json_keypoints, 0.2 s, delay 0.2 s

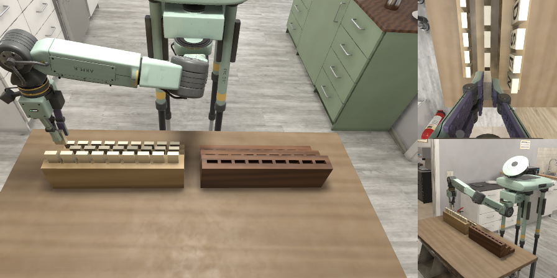R 596 -367 160, 0 0 -100, 100 0 0, 11. Base. Camera 1135 -19 742, -67 8 -74, 4 100 7
{"arm": {"points": [595.9, -366.2, 280.0, 580.3, -366.5, 160.0, 611.5, -366.5, 160.0]}, "base": [0.0, 0.0, 0.000]}

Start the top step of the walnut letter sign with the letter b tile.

{"arm": {"points": [601.7, -276.6, 310.3, 591.5, -276.7, 190.3, 611.7, -276.7, 190.3]}, "base": [-0.1, -0.1, 0.000]}
